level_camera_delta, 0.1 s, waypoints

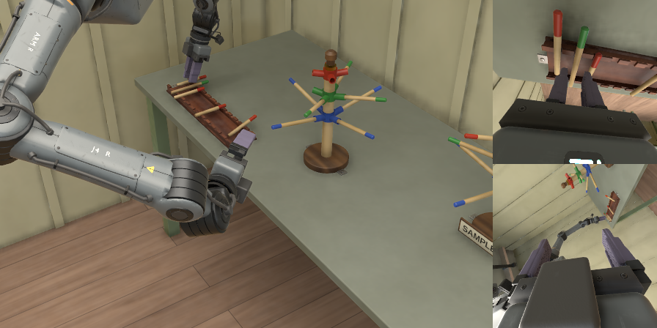R -39 746 1025, 25 18 95, -35 93 -9, 94. L -220 1094 1979, -29 94 -18, 52 0 -85, 27. Base. Camera 1156, -2 59 80, 100 3 0

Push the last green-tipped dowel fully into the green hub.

R500501500 L494518497500499499500 B500500500
